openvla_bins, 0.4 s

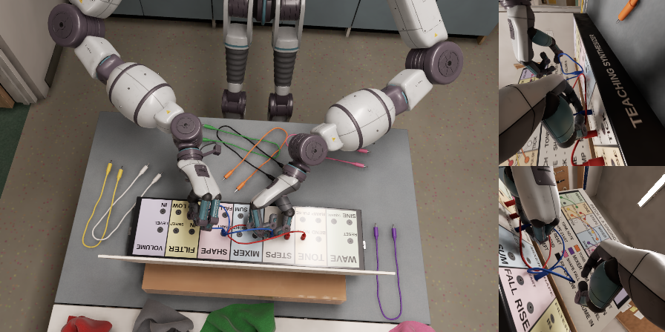R -128 156 1084, -19 97 17, 52 25 -82, 1, tips 24 43 133, 27 74 135, 8 54 93. L 61 190 1139, 12 99 10, 97 -14 19, 0, tips 22 -45 132, 27 -71 134, 9 -54 89. Base. Camera 1194, 3 -43 -90

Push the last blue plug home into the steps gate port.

85 107 149 163 137 140 0 128 126 127 128 125 127 128 128 127 126 122 123 127 128 128 21 129 132 128 128 126 128 128 127 128 128 128 128
